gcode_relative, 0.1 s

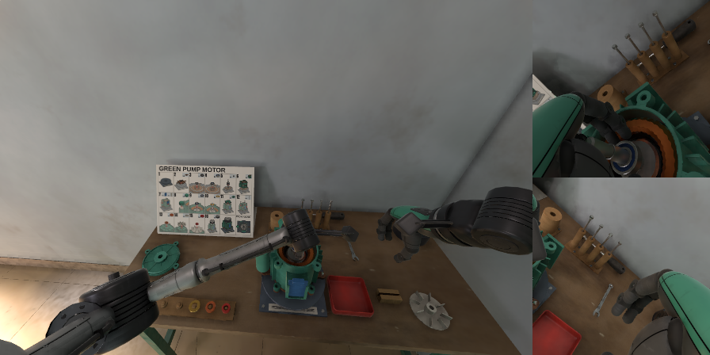R 400 -238 318, 1 -1 -100, 99 13 0, 39, tips 15 20 124, 24 74 126, 6 73 125, -10 40 66, -21 39 59. L 457 -39 208, 1 -1 -100, -100 -3 -1, 38, tips 15 -20 124, 24 -73 125, 6 -73 125, -10 -40 65, -22 -39 57. Base. Camera 98 10 691, 82 9 -57, 11 -99 0

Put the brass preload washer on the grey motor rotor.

T1 G91 G1 X0.0 Y0.0 Z0.0 A0.0 B0.0 C0.0 S38.9
T2 G91 G1 X-0.9 Y-0.3 Z5.7 A0.0 B0.0 C0.0 S37.5
T2 M100 (little) -0.8 -0.1 1.1
